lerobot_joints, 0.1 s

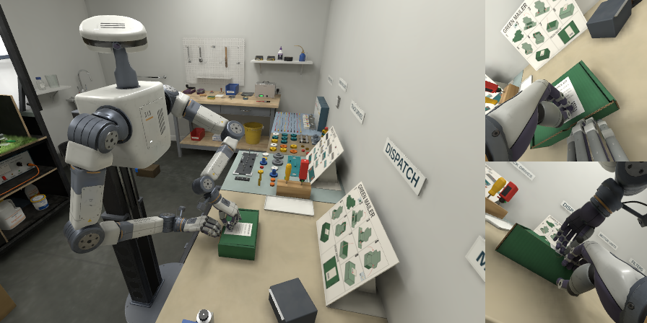R joints -16 16 -55 88 73 58 -63, 353 -36 48, 77 4 -64, 64 3 77, 27, tips 15 26 125, 21 68 125, 4 68 126, -12 69 122, -27 70 109. L joints 62 11 -115 104 18 -85 115, 408 -26 85, 1 0 -100, -100 -4 -1, 0, tips 14 -44 123, 21 -51 125, 4 -50 125, -12 -51 122, -28 -90 109. Torso joints 883. Base. Camera 592 -765 812, -15 87 -47, 98 17 1
{"right_j1.pos": -15.8, "right_j2.pos": 16.1, "right_j3.pos": -55.2, "right_j4.pos": 87.6, "right_j5.pos": 72.8, "right_j6.pos": 58.0, "right_j7.pos": -62.8, "right_grip.pos": 28, "right_thumb_x.pos": 15.1, "right_thumb_y.pos": 25.9, "right_thumb_z.pos": 124.7, "right_index_x.pos": 20.7, "right_index_y.pos": 68.0, "right_index_z.pos": 125.0, "right_middle_x.pos": 4.3, "right_middle_y.pos": 68.1, "right_middle_z.pos": 125.7, "right_ring_x.pos": -12.3, "right_ring_y.pos": 68.5, "right_ring_z.pos": 121.8, "right_little_x.pos": -27.0, "right_little_y.pos": 70.1, "right_little_z.pos": 109.4, "left_j1.pos": 62.0, "left_j2.pos": 11.4, "left_j3.pos": -115.0, "left_j4.pos": 103.6, "left_j5.pos": 18.4, "left_j6.pos": -84.7, "left_j7.pos": 115.3, "left_grip.pos": 0, "left_thumb_x.pos": 13.8, "left_thumb_y.pos": -43.6, "left_thumb_z.pos": 122.7, "left_index_x.pos": 21.2, "left_index_y.pos": -50.7, "left_index_z.pos": 125.4, "left_middle_x.pos": 4.3, "left_middle_y.pos": -49.8, "left_middle_z.pos": 124.8, "left_ring_x.pos": -12.3, "left_ring_y.pos": -51.3, "left_ring_z.pos": 121.9, "left_little_x.pos": -27.8, "left_little_y.pos": -90.4, "left_little_z.pos": 108.8, "t1.pos": 883.3, "forward.pos": 0.0, "left.pos": 0.0, "turn_left.pos": 0.0}

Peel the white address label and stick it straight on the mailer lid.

{"right_j1.pos": -15.7, "right_j2.pos": 16.0, "right_j3.pos": -55.2, "right_j4.pos": 87.6, "right_j5.pos": 72.9, "right_j6.pos": 57.9, "right_j7.pos": -62.8, "right_grip.pos": 28, "right_thumb_x.pos": 15.1, "right_thumb_y.pos": 26.0, "right_thumb_z.pos": 124.7, "right_index_x.pos": 21.2, "right_index_y.pos": 68.1, "right_index_z.pos": 125.0, "right_middle_x.pos": 4.6, "right_middle_y.pos": 68.5, "right_middle_z.pos": 125.0, "right_ring_x.pos": -12.3, "right_ring_y.pos": 68.7, "right_ring_z.pos": 121.8, "right_little_x.pos": -27.0, "right_little_y.pos": 69.5, "right_little_z.pos": 109.2, "left_j1.pos": 62.6, "left_j2.pos": 11.6, "left_j3.pos": -114.7, "left_j4.pos": 105.5, "left_j5.pos": 19.3, "left_j6.pos": -86.2, "left_j7.pos": 115.4, "left_grip.pos": 0, "left_thumb_x.pos": 16.0, "left_thumb_y.pos": -54.0, "left_thumb_z.pos": 118.8, "left_index_x.pos": 20.5, "left_index_y.pos": -43.5, "left_index_z.pos": 122.6, "left_middle_x.pos": 4.6, "left_middle_y.pos": -46.4, "left_middle_z.pos": 123.0, "left_ring_x.pos": -12.4, "left_ring_y.pos": -52.0, "left_ring_z.pos": 121.9, "left_little_x.pos": -27.4, "left_little_y.pos": -90.6, "left_little_z.pos": 108.9, "t1.pos": 883.7, "forward.pos": -0.1, "left.pos": 0.0, "turn_left.pos": 0.0}
